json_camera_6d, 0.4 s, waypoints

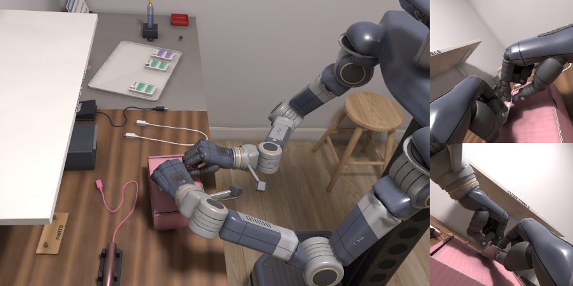R -87 76 1089, -87 45 20, -45 -58 -68, 0, tips 16 43 123, 18 53 125, 6 45 63, -10 43 56, -22 42 51. L -119 93 1084, -38 22 90, 36 93 -8, 0, tips 21 -45 80, 17 -48 125, 6 -44 75, -10 -40 67, -22 -39 60. Base. Camera 904, 10 -73 -68
{"right": {"position": [-0.087, 0.076, 1.089], "rotation": [0.187, 0.683, -0.706, -0.452, -0.579, -0.679], "gripper": 0.000, "thumb": [0.016, 0.043, 0.123], "index": [0.018, 0.053, 0.125], "middle": [0.006, 0.045, 0.063], "ring": [-0.010, 0.043, 0.056], "little": [-0.022, 0.042, 0.051]}, "left": {"position": [-0.119, 0.093, 1.084], "rotation": [0.854, -0.294, 0.430, 0.360, 0.930, -0.079], "gripper": 0.000, "thumb": [0.021, -0.045, 0.080], "index": [0.017, -0.048, 0.125], "middle": [0.006, -0.044, 0.075], "ring": [-0.010, -0.040, 0.067], "little": [-0.022, -0.039, 0.060]}, "base": [0.000, 0.000, 0.000]}

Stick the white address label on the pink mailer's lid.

{"right": {"position": [-0.083, 0.083, 1.096], "rotation": [0.186, 0.681, -0.708, -0.440, -0.587, -0.680], "gripper": 0.000, "thumb": [0.018, 0.052, 0.120], "index": [0.018, 0.044, 0.121], "middle": [0.006, 0.045, 0.063], "ring": [-0.010, 0.042, 0.056], "little": [-0.021, 0.041, 0.051]}, "left": {"position": [-0.121, 0.104, 1.097], "rotation": [0.855, -0.292, 0.429, 0.358, 0.930, -0.080], "gripper": 0.000, "thumb": [0.021, -0.045, 0.080], "index": [0.017, -0.047, 0.125], "middle": [0.006, -0.044, 0.075], "ring": [-0.010, -0.040, 0.067], "little": [-0.022, -0.038, 0.060]}, "base": [0.000, 0.000, 0.000]}
